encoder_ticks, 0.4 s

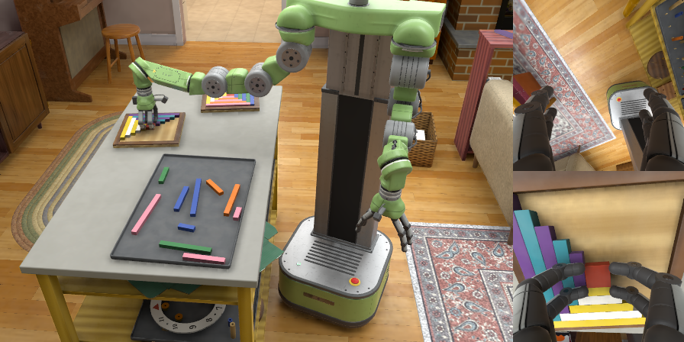R joints 78 47 22 32 135 126 33, 202 -787 826, 0 0 -100, 91 41 0, 30, tips 18 -24 130, 18 21 130, -18 23 130, -18 -22 131. L joints 9 -25 91 46 58 -145 128, 473 256 833, 0 1 -100, -19 -98 -1, 126, tips 18 74 147, 18 -74 147, -18 -74 147, -18 74 147. Torso joints 608. Base. Camera 1644 415 1848, -74 -36 -57, -43 90 -2
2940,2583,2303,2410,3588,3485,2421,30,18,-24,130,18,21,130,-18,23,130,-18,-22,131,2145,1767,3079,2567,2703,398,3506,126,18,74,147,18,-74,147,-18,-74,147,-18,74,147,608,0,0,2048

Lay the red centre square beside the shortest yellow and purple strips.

2941,2581,2305,2411,3587,3487,2420,32,18,-26,130,18,23,130,-18,24,130,-18,-24,131,2145,1767,3079,2567,2703,398,3506,126,18,74,147,18,-74,147,-18,-74,147,-18,74,147,608,0,0,2048
